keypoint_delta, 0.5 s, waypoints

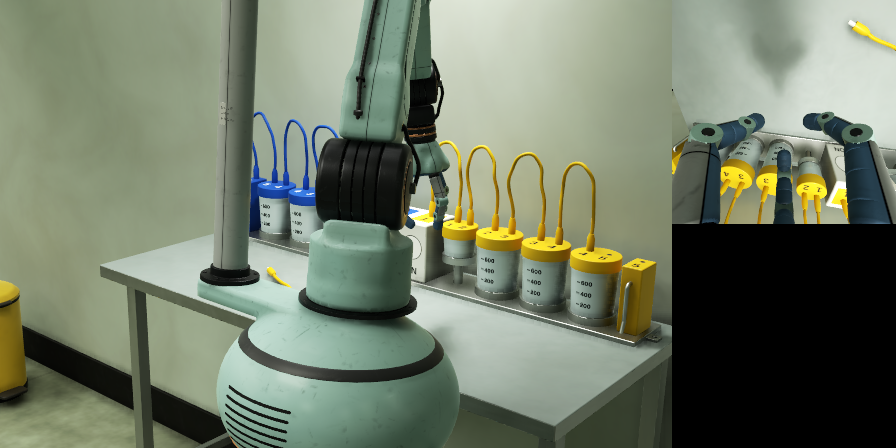R 176 465 1698, 12 99 -4, -38 9 92, 51, tips 0 -34 146, 29 17 146, -29 17 147. Base. Camera 676, 0 27 96, 100 0 0

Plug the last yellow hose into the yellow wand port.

R352610485477505504476500494t500500500i500500500m499500500 B500500500
